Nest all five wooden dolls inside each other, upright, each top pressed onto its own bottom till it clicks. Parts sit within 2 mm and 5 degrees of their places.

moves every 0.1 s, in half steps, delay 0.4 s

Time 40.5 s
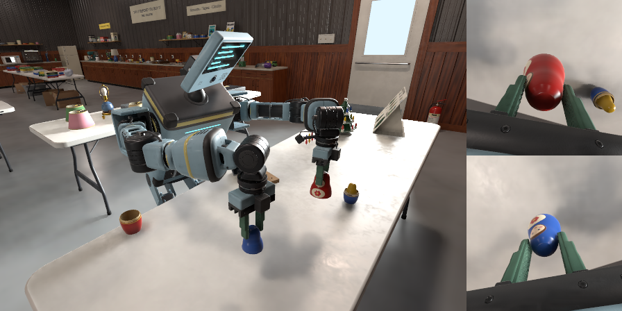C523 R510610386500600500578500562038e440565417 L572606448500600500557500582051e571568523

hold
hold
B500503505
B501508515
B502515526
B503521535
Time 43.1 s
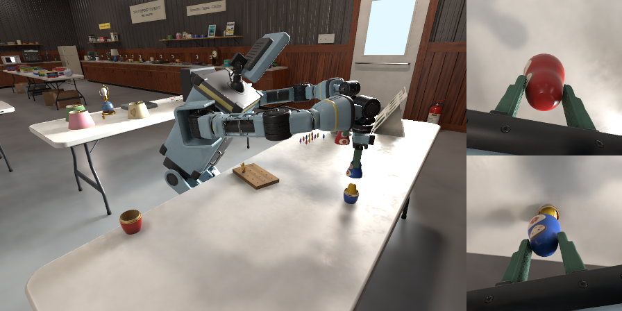C523 R613609473500600500536500593038e536564466 L634606559500600500508500600051e596567624

R515528496
R510522500
R503512500
hold
hold
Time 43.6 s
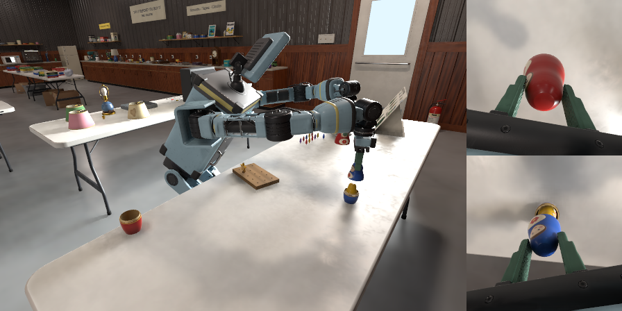C523 R615613473500600500536500593038e538566469 L634606560500600500507500600051e596567624

R500500500
R499502502
R494514508
R489528515
R492542511
R498548503
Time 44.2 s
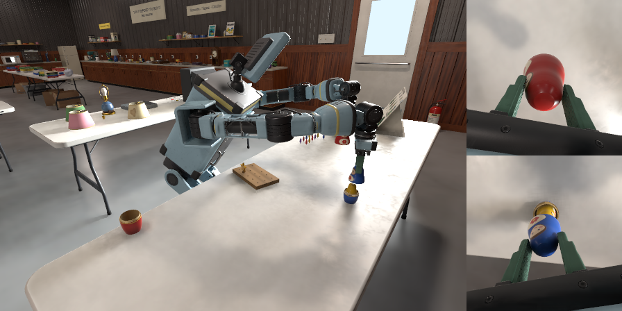C523 R615615473500600500536500593038e539567469 L634606560500600500507500600051e596567624

R500544500
R500532500
R500524500
R500516500
R500512500
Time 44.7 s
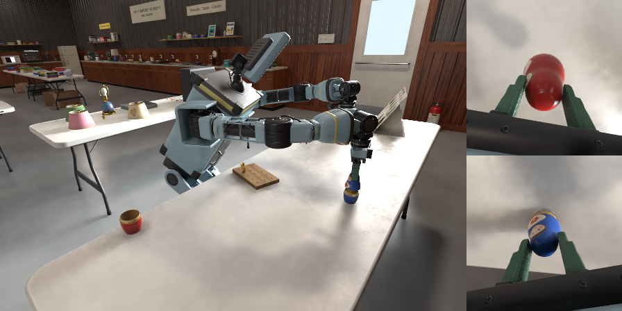C523 R614625475500600500536500593038e537573466 L634606560500600500507500600051e596567624

R500510500
hold
hold
R500490500
R499468502
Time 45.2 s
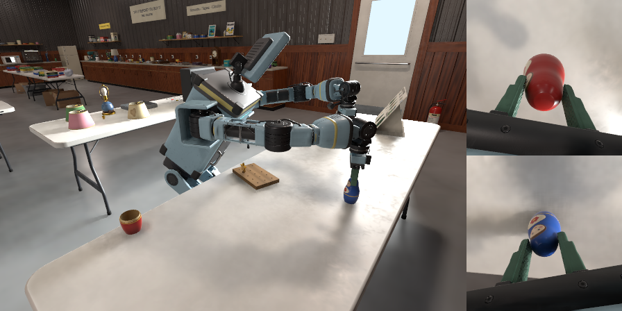C523 R614629476500600500536500593038e537575466 L634606560500600500507500600051e596567624

R496440509
R487424521
R476420537
R466424550
R459434559
R456444564
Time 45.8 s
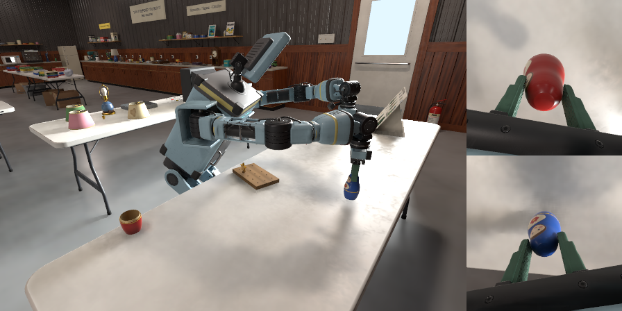C523 R613618478500600500536500593038e536569465 L634606560500600500507500600051e596567624

R460462558
R469478546
R478492533
R485500524
R491504513
